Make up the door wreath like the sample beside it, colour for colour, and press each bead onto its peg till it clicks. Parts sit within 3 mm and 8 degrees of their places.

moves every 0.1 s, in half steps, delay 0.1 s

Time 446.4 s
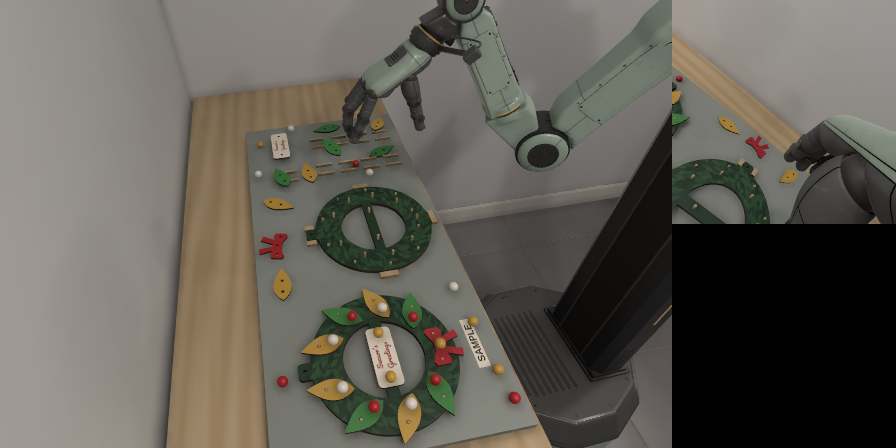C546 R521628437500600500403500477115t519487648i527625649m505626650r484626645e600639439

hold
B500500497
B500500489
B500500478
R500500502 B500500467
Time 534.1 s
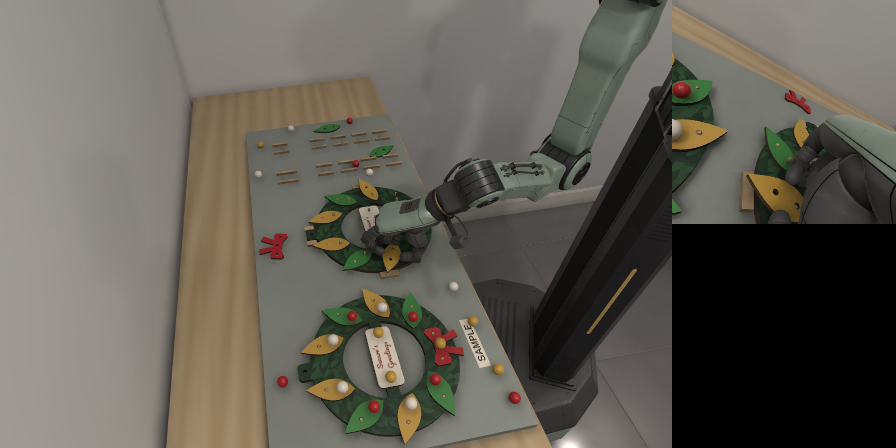C546 R524686403493600501404493529018t522531628i523582630m508554578r486550570e621661448

R500510500
R500508500
R500508500t501501500r500501500
R500508500i500497500m500500502r500500501
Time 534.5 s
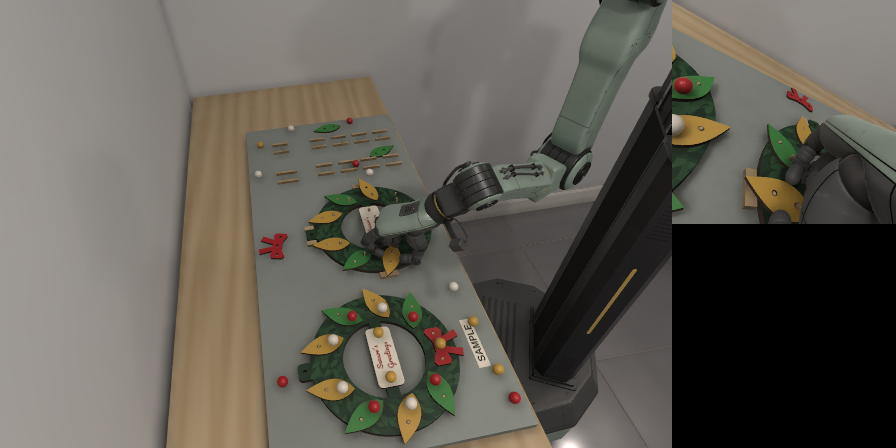C546 R524688403493600501404493528018t522531628i523582630m508554578r486550570e622661448

Rr500500502
Rm500499503r500499503
hold
Ri500497499r500500501
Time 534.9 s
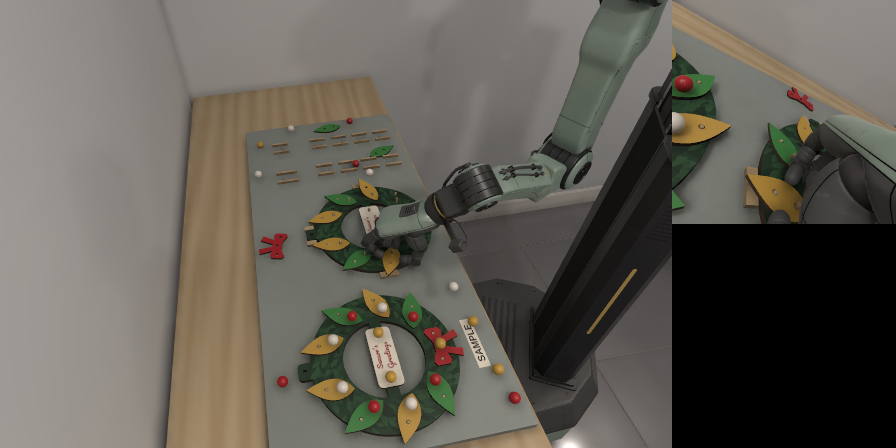C546 R524689403493600501404493529017t523530629i523581631m508553581r486550572e622661448

Ri500498499
Rt500501500i500499500
Rt500499500i500501500
hold
Rt500498500i500501500
Ri500502500
Rt500496501i499504500
Rt500495501
Rt500495501
Rt500495501
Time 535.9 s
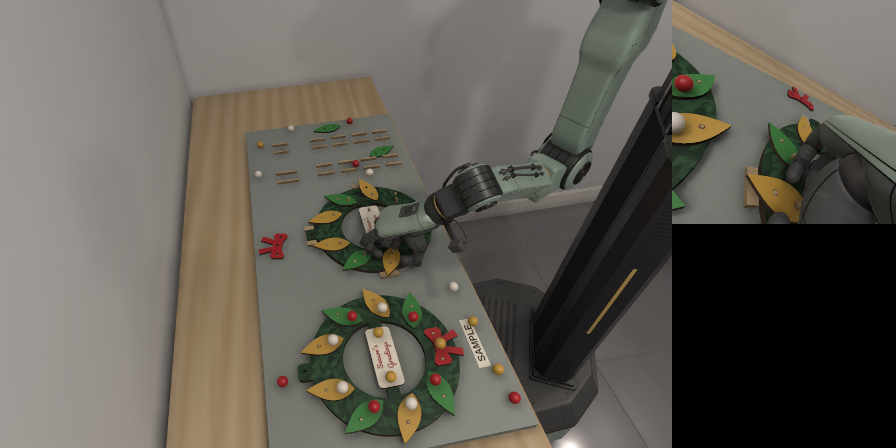C546 R524689403494600501404494529021t522528628i522585631m508552582r486550573e622661448

R500498500
R500480500
R493460503
R468454509500496500500t500502500m500500503r500499503
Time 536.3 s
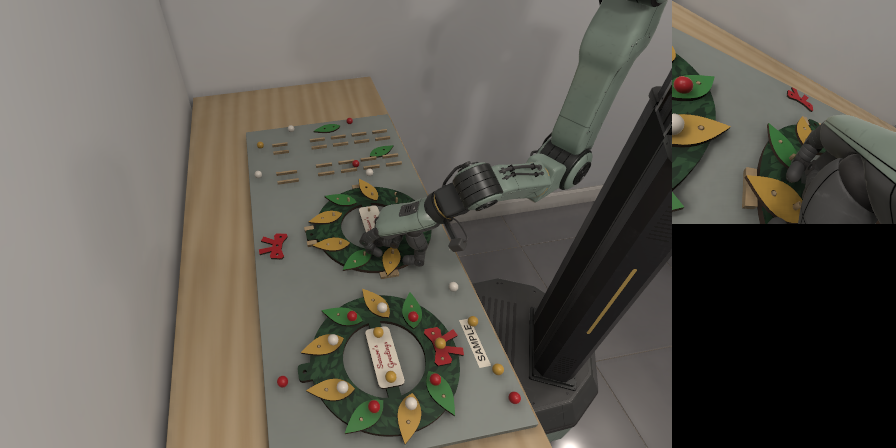C546 R524688403494600501404494529027t522523629i522586631m508552582r486550573e621661448

R440460516500494498500t500503500m500500505r500499505
R419478521500494498500m500500506r500499505
R407492525500494500500r500500504
R404498527502492500500m500500503
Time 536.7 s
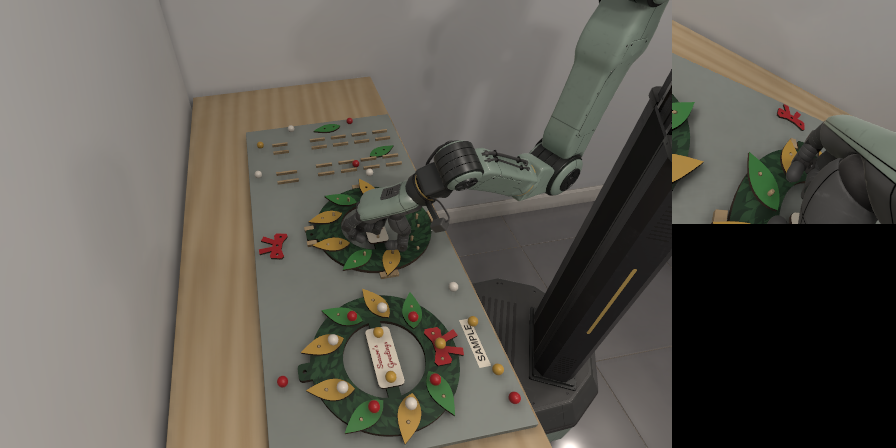C546 R515679405494600501403494526025t522525629i522586631m508552586r486549576e612661443

R404500527502492500500
R404500527500492502500
R404500527500492502500
R406500527500492502500
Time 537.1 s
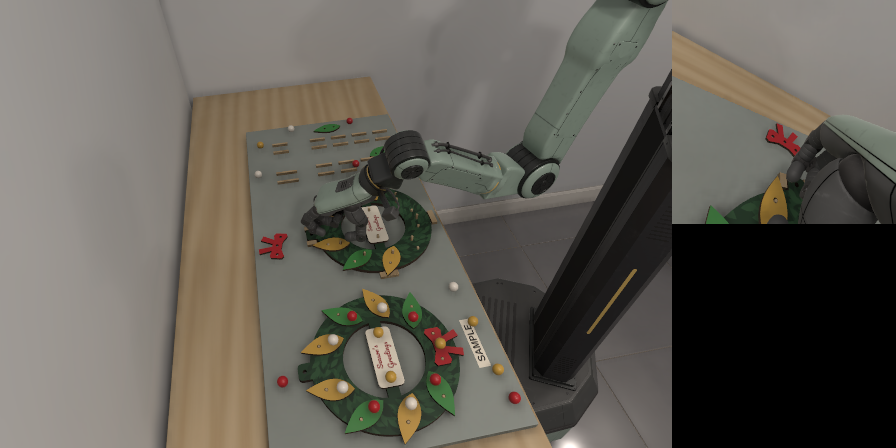C546 R491679412495600501402495519024t522526629i522586631m508552589r486549579e597658439

R407500525500492502500
R417500523502494502500
R430502519502494502500
R449510514
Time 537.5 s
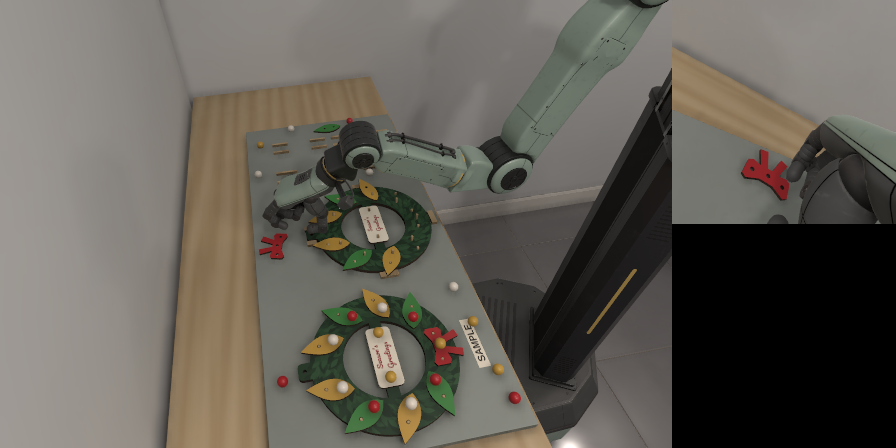C546 R471679418496600501401496513024t522526629i522586631m508552590r486549579e582653438

R466518509500498502500
R483514503
hold
hold
